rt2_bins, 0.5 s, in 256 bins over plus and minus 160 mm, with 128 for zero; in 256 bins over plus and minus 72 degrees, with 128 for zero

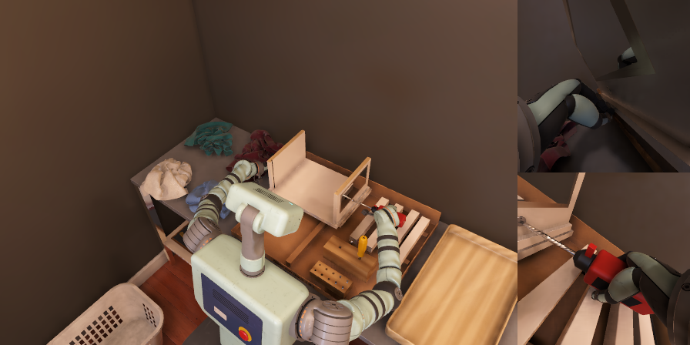R 708 -91 71, 14 23 -96, 99 -3 13, 12, tips 9 23 105, 18 52 101, 4 42 97. L 691 411 63, 45 -45 -77, -84 8 -54, 0, tips 10 -33 103, 18 -37 104, 4 -41 105. Base. Camera -336 -485 1373, 50 52 -69, 65 -75 -9

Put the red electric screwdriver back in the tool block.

0 128 114 129 128 128 128 255 128 128 128 128 128 128 128 128 128 128 135 129 128 128 128 255 128 128 128 128 128 128 128 128 128 128 128 128
